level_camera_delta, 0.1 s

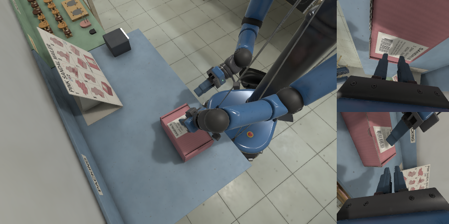R 108 706 431, -79 40 -47, -35 -92 -20, 12. L 50 736 318, -37 84 39, -76 -4 -65, 26. Base. Camera 1657, -3 90 43, 100 3 0

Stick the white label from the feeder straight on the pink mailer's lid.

R493487530500500500500 L507516505500500500500 B500500500
